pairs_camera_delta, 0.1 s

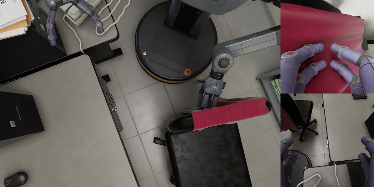R -228 -220 796, 17 71 68, -96 27 -4, 151, tips 22 -87 176, 22 87 176, -22 87 176, -22 -87 176. L 314 67 1091, -13 80 58, 12 -57 81, 14, tips 22 16 176, 22 -17 176, -22 -10 175, -22 17 176. Camera 1350, -1 -7 -100

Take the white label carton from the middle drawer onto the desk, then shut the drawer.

R: position x=+0 y=+1 z=+0 | L: position x=+0 y=+7 z=-3 rotation rx=+0.4 ry=-0.1 rz=+0.6 grip=+1 thumb thumb_x=+0 thumb_y=+0 thumb_z=-1 index index_x=+0 index_y=+0 index_z=+0 middle middle_x=+0 middle_y=-34 middle_z=+6 ring ring_x=+0 ring_y=-1 ring_z=+0
